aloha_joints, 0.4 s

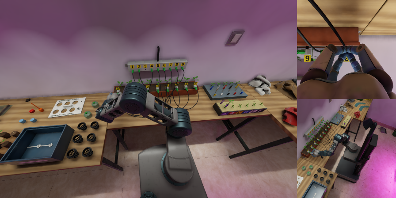R joints 11 -87 44 97 56 14 7, 589 329 109, 82 -4 -57, 43 68 59, 1, tips 0 -9 157, 10 0 158, 0 11 154, -10 0 155. Torso joints 536. Base. Head -8 50. Camera 15 152 724, 64 -9 -76, -14 -99 0
[0.184, -1.521, 0.768, 1.697, 0.984, 0.238, 0.127, 0.01, 0.000, -0.009, 0.157, 0.010, 0.000, 0.158, 0.000, 0.011, 0.154, -0.010, 0.000, 0.155, 0.536, 0.000, 0.000, 0.000, -0.141, 0.872]

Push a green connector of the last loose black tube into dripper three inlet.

[0.184, -1.505, 0.766, 1.688, 0.968, 0.241, 0.109, 0.00, 0.000, 0.007, 0.148, -0.012, 0.000, 0.144, 0.000, -0.004, 0.145, 0.007, 0.000, 0.145, 0.536, 0.000, 0.000, 0.000, -0.141, 0.871]
